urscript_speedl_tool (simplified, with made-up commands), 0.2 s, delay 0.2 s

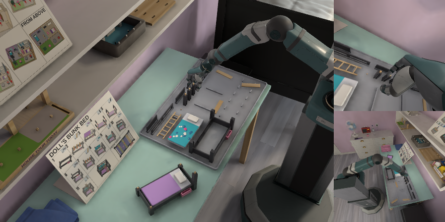R 125 1361 1361, 0 98 -22, -68 16 71, 19, tips 15 23 124, 16 70 125, 6 43 74. Base. Camera 1508, -1 75 66, 100 1 0

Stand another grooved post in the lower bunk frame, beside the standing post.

speedl(in_tool([0.034, 0.073, 0.022, -0.25, -0.33, -0.53]), a=5)
rq_move(205)
set_thumb([0.000, 0.000, 0.000])
set_index([0.000, 0.000, 0.000])
set_middle([0.000, 0.000, 0.000])
set_base([0.000, 0.000, 0.00])
